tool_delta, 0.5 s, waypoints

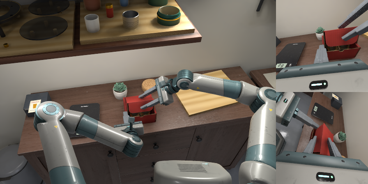R 17 821 726, -70 70 12, -16 -32 93, 48. L -71 871 684, -16 37 91, 98 -1 18, 0. Base. Camera 961, -1 72 70, 100 1 0

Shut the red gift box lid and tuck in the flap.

R495490504493499494499 L498500501500500500503 B500501500
